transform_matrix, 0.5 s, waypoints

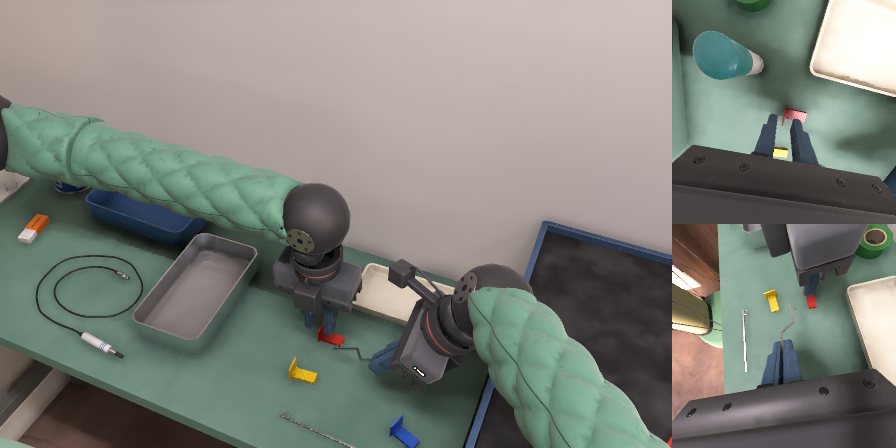R 542 -469 876, 1 58 -81, 100 -3 0, 2. L 604 -358 840, 5 0 -100, -2 -100 0, 20. Camera 11 -606 1619, 69 26 -68, 36 -93 1
right matrix: 0.022 1.000 0.015 0.542 0.814 -0.027 0.580 -0.469 0.580 -0.001 -0.815 0.876; gripper: 0.002
left matrix: 0.998 -0.024 0.051 0.604 -0.024 -1.000 -0.005 -0.358 0.052 0.003 -0.999 0.840; gripper: 0.020

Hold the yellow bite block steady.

right matrix: -0.032 0.999 -0.024 0.485 0.813 0.040 0.581 -0.463 0.581 -0.001 -0.814 0.869; gripper: 0.000
left matrix: 0.998 0.038 0.057 0.542 0.038 -0.999 0.002 -0.346 0.057 0.001 -0.998 0.854
